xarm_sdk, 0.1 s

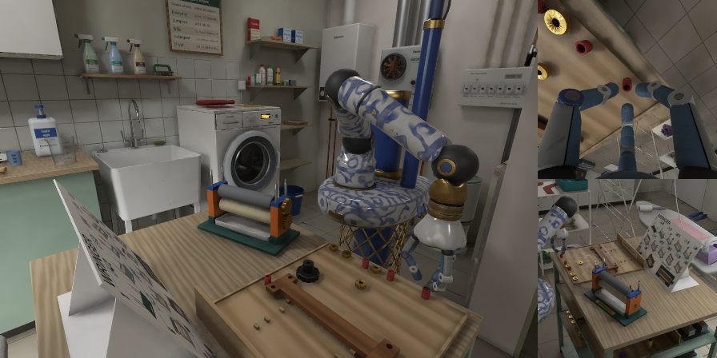R 399 383 58, 0 -1 -100, -19 98 -1, 26, tips 0 -22 145, 18 10 145, -18 11 145. Base. Camera 1005 517 444, -66 -69 -30, -72 69 1
arm.set_servo_cartesian([398.9, 383.2, 58.1, -179.7, 0.1, -168.9])
arm.set_gripper_position(158)
arm.move_thumb(0.0, -21.5, 145.4)
arm.move_index(18.0, 10.4, 145.3)
arm.move_middle(-18.4, 10.8, 145.4)
base.move(0.0, 0.0, 0.0)

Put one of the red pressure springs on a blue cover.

arm.set_servo_cartesian([399.2, 383.1, 56.5, -179.7, 0.1, -168.9])
arm.set_gripper_position(152)
arm.move_thumb(0.0, -19.5, 145.1)
arm.move_index(16.1, 9.7, 145.1)
arm.move_middle(-16.5, 9.1, 145.3)
base.move(0.0, 0.1, 0.0)
